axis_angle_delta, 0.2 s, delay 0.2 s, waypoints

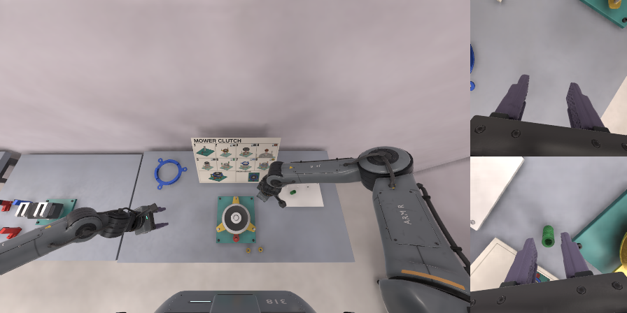R 358 -149 62, 0 0 -100, -79 62 0, 36. L 242 320 158, 12 -33 -94, -94 -34 0, 55. Base. Head 0 67. Camera 218 0 902, 39 0 -92, 0 -100 0

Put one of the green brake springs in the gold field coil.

right position: 0.0 0.0 -2.4; rotation: -0.67 0.74 -0.02 0.5; gripper: 3.7
left position: 0.0 0.0 0.0; rotation: 0.82 -0.57 -0.07 0.2
